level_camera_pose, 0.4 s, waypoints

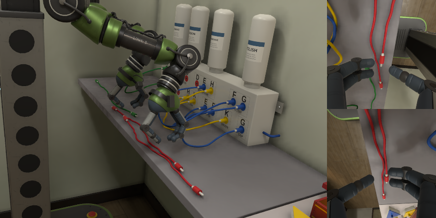R 39 383 801, 12 97 -22, 88 0 48, 27, tips 0 -22 129, 12 21 131, -12 21 130. L -92 380 1052, -2 99 13, -90 4 -43, 26, tips 0 22 130, 12 -21 130, -12 -21 131. Base. Camera 436, 3 34 94, 100 -9 0
R510596450512597478588500548027t500500500i500500500m500500500 L477595513498599513410504457026t500500500i500500500m500500500 B500500500

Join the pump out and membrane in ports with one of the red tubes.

R528597414509599491588496548026m500501500 L477597512498599513410504457026t500501500i500499500
